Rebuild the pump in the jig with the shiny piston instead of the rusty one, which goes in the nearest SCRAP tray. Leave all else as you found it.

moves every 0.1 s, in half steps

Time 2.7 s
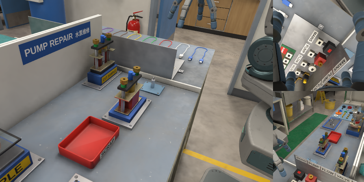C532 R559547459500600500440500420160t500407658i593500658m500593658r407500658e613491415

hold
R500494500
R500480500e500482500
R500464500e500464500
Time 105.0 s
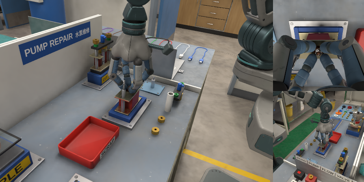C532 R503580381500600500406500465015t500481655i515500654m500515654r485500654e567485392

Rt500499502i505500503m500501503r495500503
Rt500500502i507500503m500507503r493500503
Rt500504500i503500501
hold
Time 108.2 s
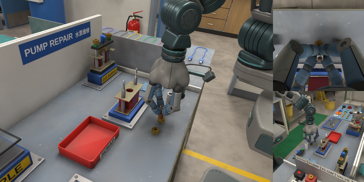C532 R528592369500600500406500465008t500491656i513500654m500518656r486500655e579480390

Ri496500498r506500497
hold
hold
hold
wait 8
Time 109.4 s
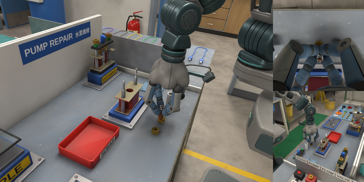C532 R528592369500600500406500465008t500491656i513500654m500518656r486500655e579480390

R504502501t500506496i496501498m499489495r506501497
R506504501i496501498m499489495r506501497
R506510501i496501498m499489495r506501497
R504516501i496502498m499489495r506502497
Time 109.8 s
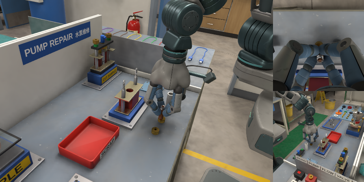C532 R529592369499600500406499465008t500491655i512500654m500519656r486500654e580480390

R501520502i496502499m499488495r506502497
R501522502t500505498i497502498m499488494r506502497
R504522501i497502498m499488494r506502497
R502518500t500504498i497502498m499487494r506502497
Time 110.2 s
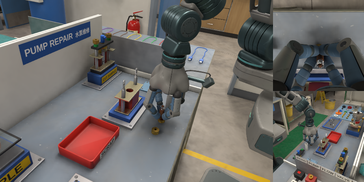C532 R529596369500600500406500465008t500492655i512500653m500520656r486500654e578481389

Ri498502499m499487494r506502497
R501506502i498503500m499487494r506503497
Ri498503500m499487494r507503497
Ri498503499m499487494r507503496
Rt500503499i499502499m499490496r505502498
R501504502t500501500i500501500m500497499r502501500
R501502502t500499500i501500500m500501500r499500500
Rt500497500i503500500m500503500r497500500
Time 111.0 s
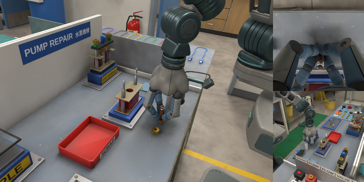C532 R529596369500600500406500465012t500491655i513500654m500521657r485500655e577481389

R502496500t500495500i504500500m500504500r495500500
R500484500i501500500r496500500
R498468500t500493501i502500501m500501500r498500501
R496442501t500493501i504500502m500498500r499500501
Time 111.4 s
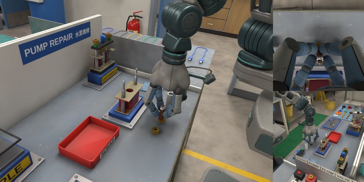C532 R529591369500600500406500465021t500484656i516500654m500524657r481500655e579480390

R493420504t500493501i505500502r498500502
R479408509t500496501i505500503r498500502
R463410516i504500502r498500502
R440432524t500499501m500500501
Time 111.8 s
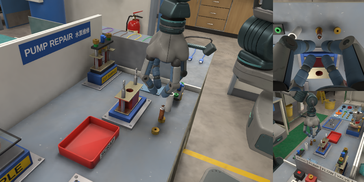C532 R523573372500600500406500465025t500478657i521500657m500522657r478500657e586478393

R424456533r499500500e458514504
R419480535
R426494533
R438502526
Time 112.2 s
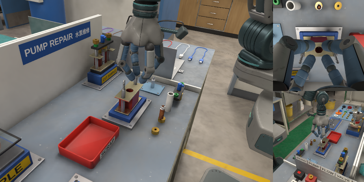C532 R507569379501600500406501465026t500478658i522500657m500522658r478500657e575481393

R454504519
R474508512
R491512504
R500510500
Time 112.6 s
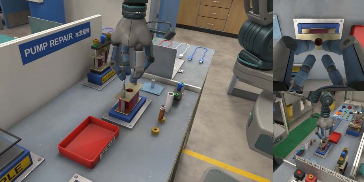C532 R503571381500600500406500465025t500478658i522500657m500522658r478500657e570483393

hold
hold
hold
R500486500t500503499i497500499m500496499r502500499
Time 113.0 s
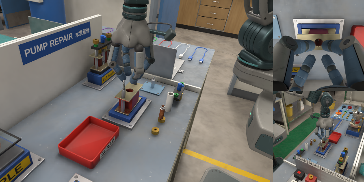C532 R503571381500600500406500465025t500478658i522500657m500522658r478500657e570483393

R501472502t500506497i493500497m500492496r507500497
R510464517t500502499i498500499m500497499r502500499
R522466536t500503499i495500498m500495498r505500498
R538478563t500505498i492500496m500491496r508500496
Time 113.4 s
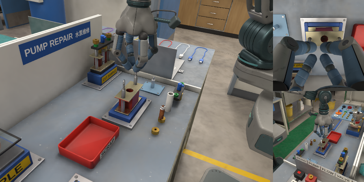C532 R506564386500600500406500465014t500483656i517500655m500516655r483500655e574482395

R550492580t500506497i490500495m500490495r510500495
R554502590t500497502i505500503m500505503r496500503
R552508589t500497502i504500503m500504503r495500503
R551520585t500501500i498500500m500498499r501500500
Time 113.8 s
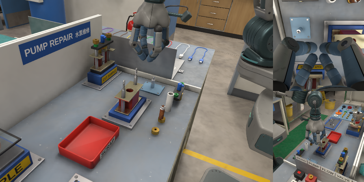C532 R517565405500600500406500465013t500483656i516500656m500515656r484500655e585479403

R547532578t500497501i504500502m500504502r497500502
R536546561
R525554541
R513552522t500499501i502500501r498500501
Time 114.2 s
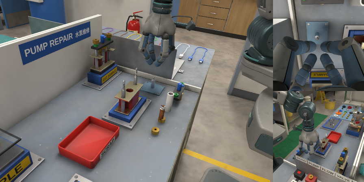C532 R524575416500600500406500465019t500480657i519500657m500518657r482500657e589479408

R506546510
R501534502
R500522500
hold
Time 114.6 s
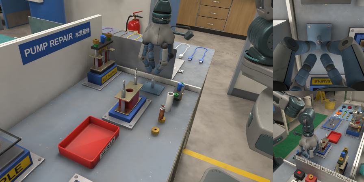C532 R524581417500600500406500465019t500480658i519500657m500519658r481500657e586480409

hold
R500500500
hold
R500502500
R500510498
R500522498
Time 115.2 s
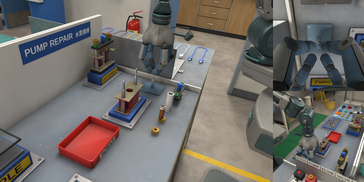C532 R524582417500600500406500465019t500480658i519500657m500519658r481500657e586480409

R500532498
R500536498
R500530498
R500518500
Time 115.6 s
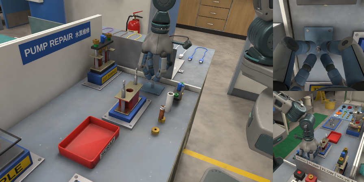C532 R524589416500600500406500465019t500480658i519500657m500519658r481500657e582482410

R500508500
hold
hold
hold
Rt500505500i495500500m500495500r504500500
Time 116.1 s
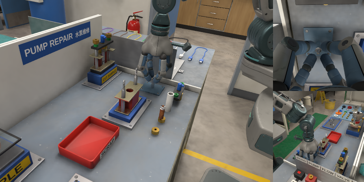C532 R524590416500600500406500465019t500481658i519500657m500519658r481500657e582482410

hold
Rt500506500i495500500m500495500r505500500
Rt500506500i495500500m500495500r505500500
Rt500506500i495500500m500495500r505500500
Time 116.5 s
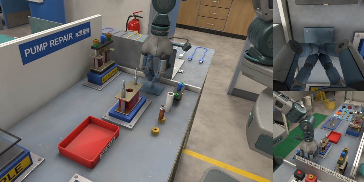C532 R524590416500600500406500465005t500488658i513500658m500513658r487500657e582482410

Rt500506500i495500500m500495500r505500500
Rt500502499i494500499m500494499r505500499
Ri493500499m500498499r506500499
Rt500506497i494500497m500493496r505500497
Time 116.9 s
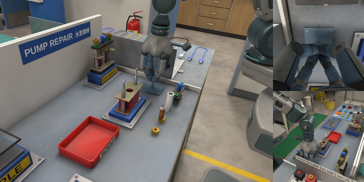C532 R524590416500600500406500465003t500489658i510500659m500511659r489500658e582482410

Rt500512494i486500491m500485491r513500492
Rt500517491i479500486m500477486r521500486
Rt500517491i477500485m500475485r523500486
R500492500m500475484r522500486
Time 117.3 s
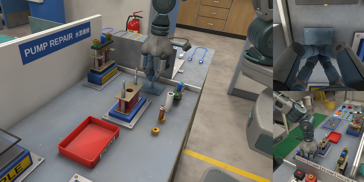C532 R524590416500600500406500465000t500492658i509500658m500510658r490500657e582482410

R500476500
R500450500
R499424498
R492406490
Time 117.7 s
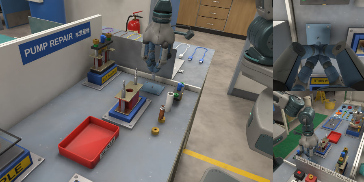C532 R524578416500600500406500465000t500492658i509500658m500510658r490500657e587480409

R485398478
R475402461
R465414442
R455436425
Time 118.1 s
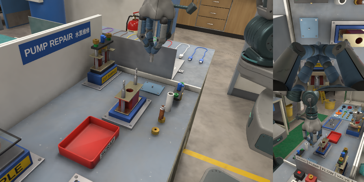C532 R518558407500600500406500465000t500492658i509500658m500510658r490500657e590478405

R448458413
R443478407
R441496405
R450522418
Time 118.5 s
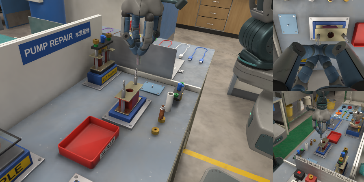C532 R506555387500600500406500465000t500492658i509500658m500510658r490500657e579479396

R465548442e458518479
R479560468
R491560487
R499548496
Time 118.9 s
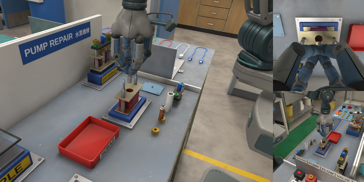C532 R503567381501600500406501465000t500492658i509500658m500510658r490500657e571483393

R502532500
R502518500
R500508500
hold
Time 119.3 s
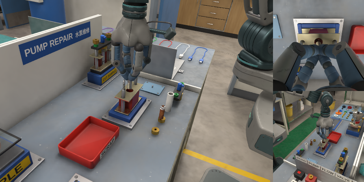C532 R503570381500600500406500465000t500492658i509500658m500510658r490500657e570483393

hold
hold
R502500500498500501500
R502502500
